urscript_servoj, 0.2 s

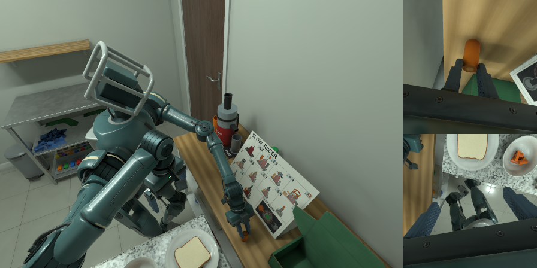R joints 139 64 -99 121 -53 108 -91, 299 -258 405, 0 -1 -100, -45 -89 0, 110. L joints 81 -14 -112 46 -89 40 13, 561 -185 57, 31 -40 -86, 79 62 0, 25. Torso joints 417. Base. Camera 476 -579 939, -16 75 -65, 98 18 -4
servoj([2.4255, 1.1136, -1.7206, 2.1196, -0.9167, 1.8928, -1.5849]) # right
rq_move(0) # right
servoj([1.4102, -0.2500, -1.9512, 0.7997, -1.5586, 0.6985, 0.2221]) # left
rq_move(196) # left
set_torso([0.417])
set_base([0.000, 0.000, 0.0000])

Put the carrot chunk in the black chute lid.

servoj([2.4259, 1.1132, -1.7204, 2.1200, -0.9162, 1.8926, -1.5840]) # right
servoj([1.4619, -0.2216, -1.9406, 0.8671, -1.5574, 0.7212, 0.2574]) # left
rq_move(210) # left
set_base([0.000, 0.000, -0.0003])
